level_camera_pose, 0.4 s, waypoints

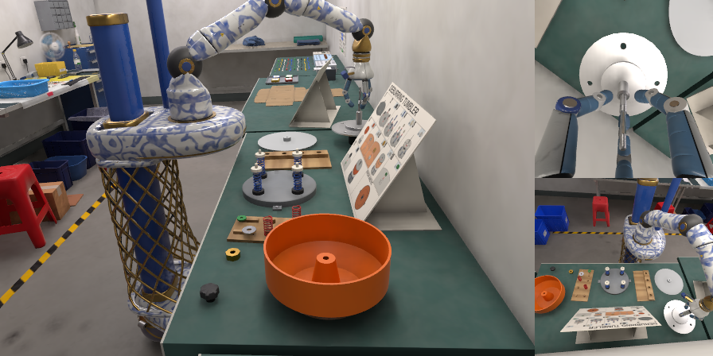R 315 354 1430, -1 100 -1, -19 0 98, 37, tips 0 -26 146, 23 13 147, -23 14 146. Base. Camera 506, -2 40 91, 100 6 0
R579589608499600499481500598037t500500500i500500500m500500500 B500500500

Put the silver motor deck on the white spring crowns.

R579596608500600500481500598037i500501499
